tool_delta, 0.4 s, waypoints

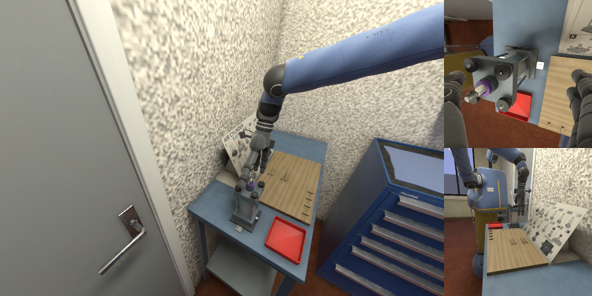R 116 431 459, -18 94 -28, 51 34 79, 152, tips 0 -92 176, 15 91 178, -15 91 178. Base. Camera 619, 0 56 83, 100 0 0

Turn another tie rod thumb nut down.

R501504509500500500500t500500499i500500500m500500500 B500500500
